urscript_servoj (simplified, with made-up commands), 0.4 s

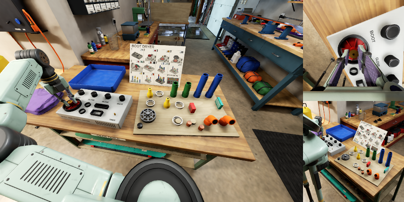R joints -91 102 86 64 80 99 -42, 556 536 100, 0 0 -100, 93 -37 0, 24. Torso joints 607. Base. Camera 235 12 518, 69 11 -72, 16 -99 0
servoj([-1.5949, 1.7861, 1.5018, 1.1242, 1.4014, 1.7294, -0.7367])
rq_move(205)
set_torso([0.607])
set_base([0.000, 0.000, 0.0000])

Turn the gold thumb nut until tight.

servoj([-1.5903, 1.7677, 1.4731, 1.1209, 1.4321, 1.7478, 0.1848])
rq_move(207)
set_base([0.000, 0.000, -0.0002])
